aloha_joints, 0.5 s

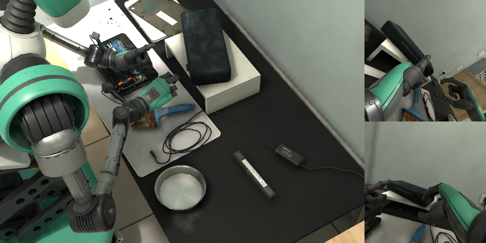R joints 29 23 -55 105 111 36 -69, 533 52 146, 57 48 -67, 79 -7 61, 32, tips 15 23 125, 24 70 125, 6 70 125, -10 40 66, -21 39 59. L joints 32 49 -48 82 19 44 107, 522 149 129, 14 -99 3, -99 -14 -3, 0, tips 67 -94 80, 23 -42 60, 6 -41 60, -12 -35 47, -29 -43 56. Torso joints 6. Camera 126 -988 1412, 24 56 -79, 88 -47 -6
[0.552, 0.851, -0.841, 1.423, 0.331, 0.773, 1.871, 0.00, 0.067, -0.094, 0.080, 0.023, -0.042, 0.060, 0.006, -0.041, 0.060, -0.012, -0.035, 0.047, -0.029, -0.043, 0.056, 0.506, 0.406, -0.961, 1.835, 1.936, 0.628, -1.209, 0.33, 0.015, 0.023, 0.125, 0.024, 0.070, 0.125, 0.006, 0.070, 0.125, -0.010, 0.040, 0.066, -0.021, 0.039, 0.059, 0.006]

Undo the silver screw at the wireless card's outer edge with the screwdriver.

[0.286, 0.600, -0.518, 1.514, 0.584, 0.607, 1.470, 0.00, 0.065, -0.096, 0.079, 0.023, -0.045, 0.056, 0.005, -0.044, 0.056, -0.012, -0.037, 0.046, -0.029, -0.044, 0.055, 0.508, 0.405, -0.960, 1.836, 1.941, 0.629, -1.215, 0.33, 0.015, 0.023, 0.124, 0.024, 0.069, 0.125, 0.006, 0.070, 0.125, -0.010, 0.041, 0.066, -0.021, 0.039, 0.059, 0.006]
